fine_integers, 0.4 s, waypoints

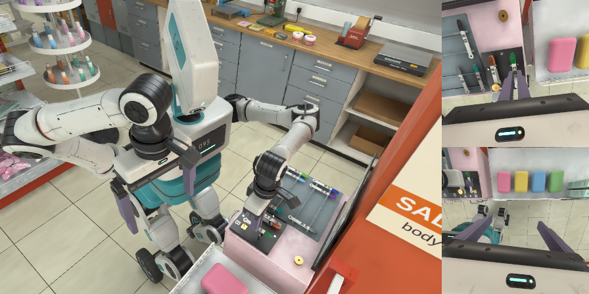R 336 -285 307, 0 0 -100, 0 -100 0, 128. L 418 -25 58, 0 0 -100, 16 -99 0, 10. Base. Camera 645 -452 785, -51 54 -67, 69 72 6
33643,-28456,30683,-31414,14,-10,12800,41837,-2522,5825,-31295,-2461,20,1040,0,0,0

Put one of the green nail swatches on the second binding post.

33644,-28454,30682,-31415,14,-10,12800,41829,-2526,3416,-31291,-2461,25,24,-15,0,-3
